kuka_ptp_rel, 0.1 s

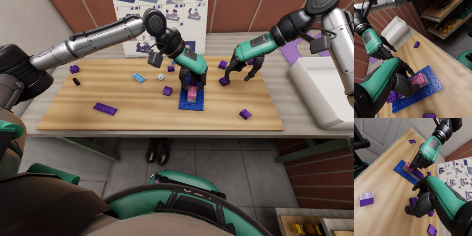R joints 64 29 -39 87 86 -94 -53, 520 -88 95, 1 0 -100, -12 99 0, 32, tips 15 14 124, 15 79 125, 6 43 74, -10 40 66, -22 39 59. L joints 80 50 -73 111 95 -63 -27, 454 58 80, 0 0 -100, -13 99 0, 14, tips 15 -26 124, 15 -67 125, 7 -44 74, -10 -40 66, -21 -39 59. Torso joints 209. Base. Camera 141 19 419, 46 16 -87, 25 -97 -4

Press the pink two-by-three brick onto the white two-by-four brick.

R: GRIP(31.3)
L: PTP_REL {A1 -1.08, A2 0.53, A3 0.10, A4 0.03, A5 0.27, A6 1.05, A7 -1.03}
L: GRIP(8.6)
L: SET_thumb({thumb_x 0.2, thumb_y -1.1, thumb_z 0.0})
L: SET_index({index_x 0.2, index_y 1.5, index_z 0.0})
